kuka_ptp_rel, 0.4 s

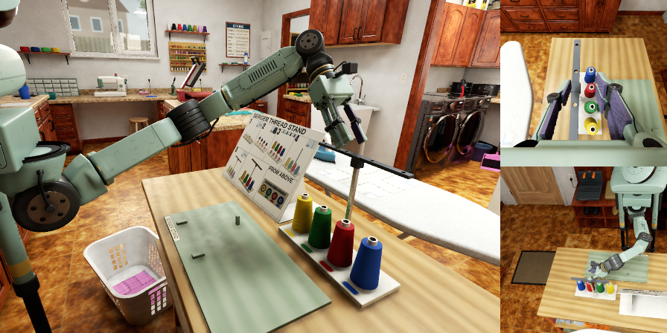R joints -18 108 63 47 61 94 46, 842 -223 304, 1 -67 -74, -100 -2 0, 43. Torso joints 618. Base. Camera 383 -638 448, 42 83 -36, 89 -45 2

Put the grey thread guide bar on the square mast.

PTP_REL {A1 -14.19, A2 -2.28, A3 -5.63, A4 24.75, A5 -4.19, A6 -3.14, A7 -12.05}
GRIP(79.4)
